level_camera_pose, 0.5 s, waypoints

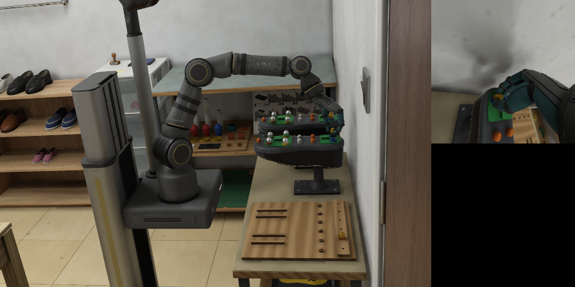R 301 594 1472, -1 100 0, 71 1 -71, 15, tips 13 25 104, 20 52 106, 5 53 105. Base. Camera 790, -4 38 92, 99 11 0
R575649618499600500571501429015t500500500i500500500m500500500 B500500500

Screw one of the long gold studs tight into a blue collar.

R575649618500600500597500524018t500498500i499503500m500502500
